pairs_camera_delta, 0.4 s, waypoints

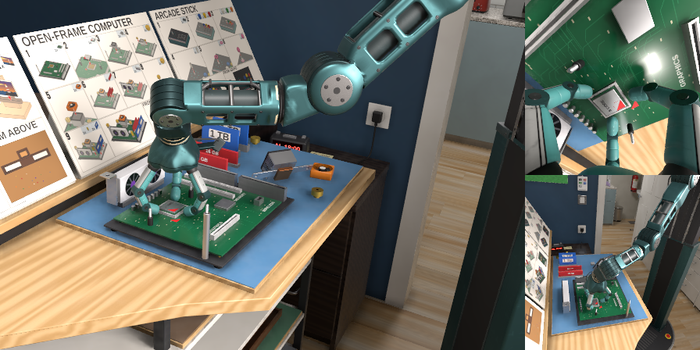R -170 64 1100, -9 91 41, 2 41 -91, 57, tips 0 -40 141, 30 17 140, -31 18 140. Base. Camera 563, 7 -91 -41

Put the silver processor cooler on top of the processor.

position x=+3 y=-30 z=-13 rotation rx=-0.2 ry=+0.0 rz=+0.0 grip=-3 thumb thumb_x=+0 thumb_y=+5 thumb_z=-1 index index_x=+0 index_y=+0 index_z=+0 middle middle_x=+0 middle_y=+0 middle_z=+0 | base forward=+0 left=+0 turn_left=+0.0
